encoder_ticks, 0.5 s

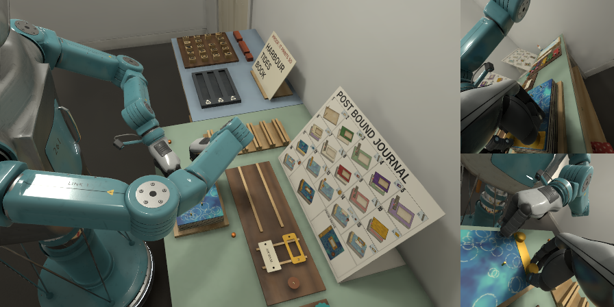R joints 87 20 -89 67 118 -77 -85, 498 -57 59, -1 1 -100, -58 81 1, 15, tips 14 29 124, 21 61 126, 4 59 125. L joints 61 20 -79 115 30 -56 33, 408 -96 54, 13 -22 -97, -48 84 -25, 0, tips 21 -44 80, 17 -47 124, 6 -44 75. Torso joints 257. Base. Camera 425 -648 781, 17 65 -74, 97 -25 1
3041,2281,1037,2816,3394,1172,1080,15,14,29,124,21,61,126,4,59,125,2743,2274,1153,3357,2384,1407,2427,0,21,-44,80,17,-47,124,6,-44,75,257,0,0,2048

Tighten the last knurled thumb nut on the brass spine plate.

3055,2427,984,3061,3271,1479,1531,0,18,49,118,20,46,120,5,50,121,2740,2272,1148,3347,2382,1410,2425,0,21,-44,80,16,-53,126,6,-44,75,258,0,0,2048
